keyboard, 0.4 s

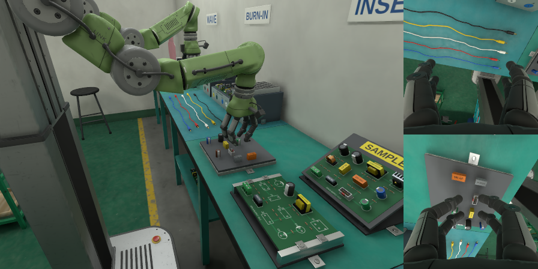R 109 340 657, -6 99 10, -86 0 -51, 28, tips 18 -22 146, 18 22 146, -18 22 147, -18 -21 146. L -52 211 1074, -1 100 0, 46 0 -89, 126, tips 18 74 147, 18 -74 147, -18 -74 147, -18 74 147. Base. Camera 1227, -1 44 90, 100 3 0

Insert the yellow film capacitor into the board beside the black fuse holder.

R> a31 f11 w55 i5 e12 j2
